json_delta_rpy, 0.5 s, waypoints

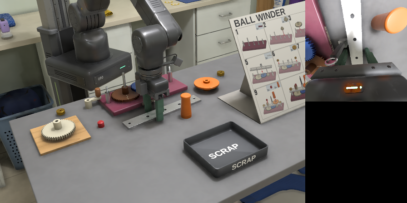R 586 -229 14, 0 0 -100, 95 -32 0, 54. Camera 1176 -895 543, -58 65 -48, 77 63 -7

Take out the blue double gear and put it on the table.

{"arm": {"position": {"x": -29.2, "y": 20.0, "z": 110.4}, "rotation": {"roll": 0.0, "pitch": -0.1, "yaw": 22.7}}}
